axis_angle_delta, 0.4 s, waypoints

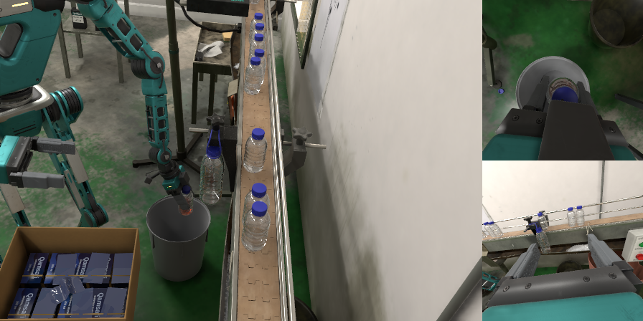R 472 -64 906, 63 77 -9, 77 -64 0, 94. L 313 398 383, 39 26 -88, 56 -83 0, 52. Camera 1184 -328 1535, -51 57 -64, 69 72 10

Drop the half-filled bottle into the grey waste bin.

right position: 0.0 0.0 0.0
left position: -0.1 0.1 -0.7; rotation: 0.78 0.41 0.47 0.2; gripper: 4.7
